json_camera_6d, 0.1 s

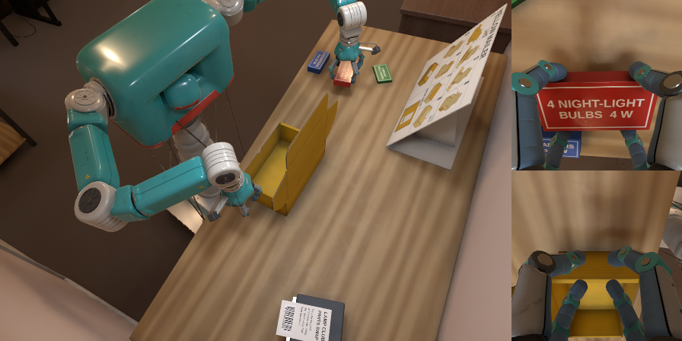R -30 77 917, 19 42 89, -24 -86 46, 34, tips 0 -24 123, 23 0 123, 0 23 123, -24 0 123. L 310 -341 1229, 13 54 84, 38 75 -54, 82, tips 0 49 123, 46 0 123, 0 -47 123, -45 0 123. Base. Camera 939, -12 -54 -83
{"right": {"position": [-0.030, 0.077, 0.917], "rotation": [-0.953, 0.296, 0.063, -0.236, -0.857, 0.458], "gripper": 0.034, "thumb": [0.000, -0.024, 0.123], "index": [0.023, 0.000, 0.123], "middle": [0.000, 0.023, 0.123], "ring": [-0.024, 0.000, 0.123]}, "left": {"position": [0.310, -0.341, 1.229], "rotation": [0.917, -0.384, 0.107, 0.378, 0.752, -0.540], "gripper": 0.082, "thumb": [0.000, 0.049, 0.123], "index": [0.046, 0.000, 0.123], "middle": [0.000, -0.047, 0.123], "ring": [-0.045, 0.000, 0.123]}, "base": [0.000, 0.000, 0.000]}

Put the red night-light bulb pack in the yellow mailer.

{"right": {"position": [-0.030, 0.077, 0.916], "rotation": [-0.953, 0.295, 0.063, -0.235, -0.858, 0.457], "gripper": 0.034, "thumb": [0.000, -0.024, 0.123], "index": [0.023, 0.000, 0.123], "middle": [0.000, 0.024, 0.123], "ring": [-0.024, 0.000, 0.123]}, "left": {"position": [0.278, -0.331, 1.183], "rotation": [0.833, -0.515, 0.203, 0.539, 0.671, -0.509], "gripper": 0.067, "thumb": [0.000, 0.041, 0.123], "index": [0.033, 0.000, 0.121], "middle": [0.000, -0.034, 0.122], "ring": [-0.033, 0.000, 0.121]}, "base": [0.000, 0.000, 0.000]}
